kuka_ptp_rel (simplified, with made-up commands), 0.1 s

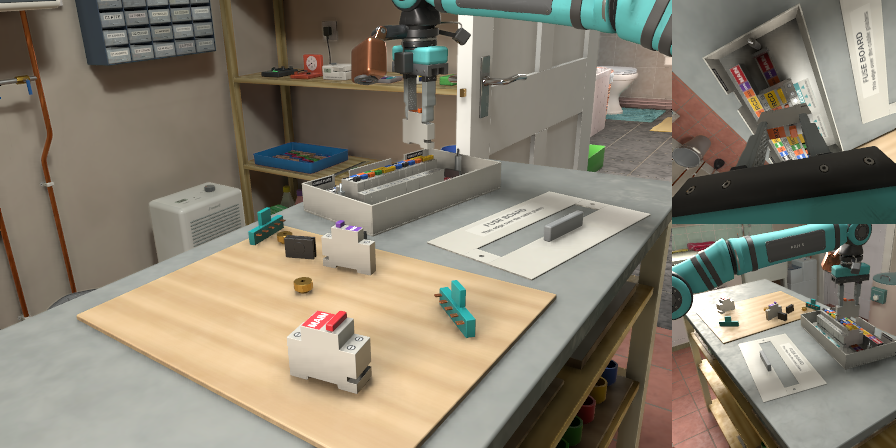R joints 7 26 59 0 95 -78, 901 -96 164, 0 1 -100, -95 31 0, 42. Base. Camera 235 829 377, 65 -67 -35, -73 -68 -6

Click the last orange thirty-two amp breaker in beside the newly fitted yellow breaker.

PTP_REL {A1 0.73, A2 0.17, A3 0.21, A4 -0.09, A5 -0.33, A6 -3.09}
GRIP(32.5)
